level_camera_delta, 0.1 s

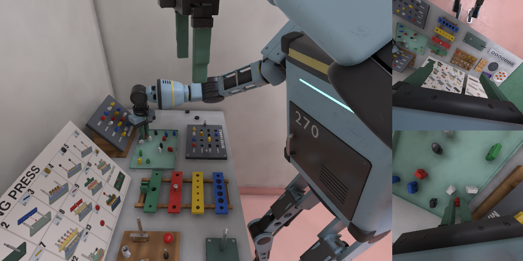R -229 605 804, 0 100 1, -68 0 -74, 12. L -7 109 348, 0 100 0, 25 0 -97, 110. Base. Camera 632, 1 58 81, 100 -2 0

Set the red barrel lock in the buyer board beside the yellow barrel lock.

R502467499499492499488 L500500500
